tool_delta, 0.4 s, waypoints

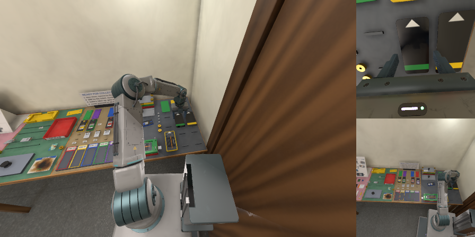R 10 656 624, -1 100 0, 99 1 17, 74. Base. Head -91 47. Camera 704, 0 74 68, 100 0 0

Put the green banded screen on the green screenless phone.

R499498530 B500500500 E501500
